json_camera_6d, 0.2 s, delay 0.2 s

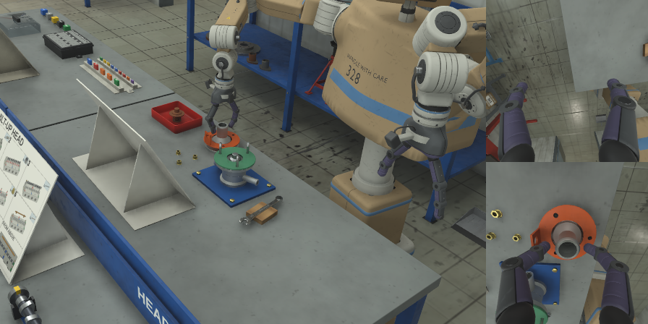R -68 -117 1838, -5 84 54, 77 -30 56, 54, tips 0 -36 146, 0 35 146. L 312 52 1041, -6 84 53, -50 -49 72, 126, tips 0 75 146, 0 -74 147. Base. Camera 961, 6 -84 -53
{"right": {"position": [-0.068, -0.117, 1.838], "rotation": [-0.632, -0.445, 0.634, 0.773, -0.305, 0.556], "gripper": 0.054, "thumb": [0.000, -0.036, 0.146], "index": [0.000, 0.035, 0.146]}, "left": {"position": [0.312, 0.052, 1.041], "rotation": [-0.865, 0.222, -0.449, -0.498, -0.489, 0.716], "gripper": 0.126, "thumb": [0.000, 0.075, 0.146], "index": [0.000, -0.074, 0.147]}, "base": [0.000, 0.000, 0.000]}

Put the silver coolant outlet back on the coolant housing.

{"right": {"position": [-0.067, -0.111, 1.842], "rotation": [-0.632, -0.446, 0.634, 0.773, -0.302, 0.559], "gripper": 0.054, "thumb": [0.000, -0.036, 0.146], "index": [0.000, 0.035, 0.146]}, "left": {"position": [0.312, 0.052, 1.041], "rotation": [-0.865, 0.222, -0.450, -0.498, -0.489, 0.716], "gripper": 0.126, "thumb": [0.000, 0.075, 0.146], "index": [0.000, -0.074, 0.147]}, "base": [0.000, 0.000, 0.000]}
